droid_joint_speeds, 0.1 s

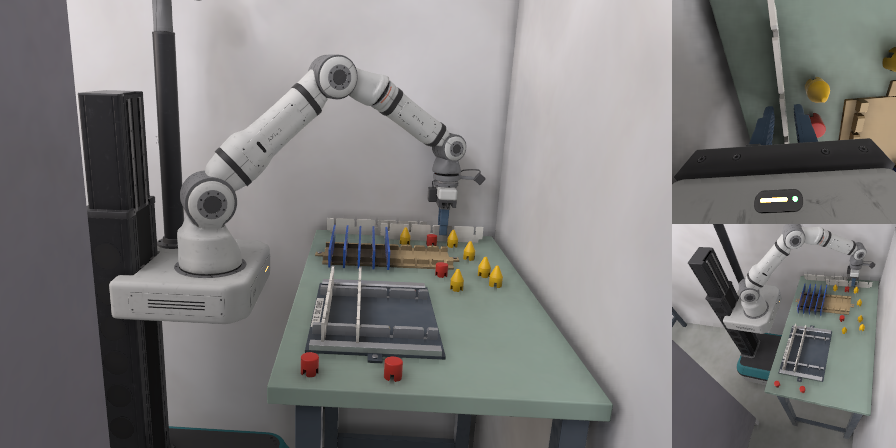R joints -25 42 82 0 57 24, 627 261 34, 0 0 -100, 0 -100 0, 25. Torso joints 437. Camera 423 -1237 458, -6 96 -27, 100 6 2

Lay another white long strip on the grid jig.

[0.00, 0.01, -0.01, 0.00, 0.00, 0.00, 0.77, -0.001]
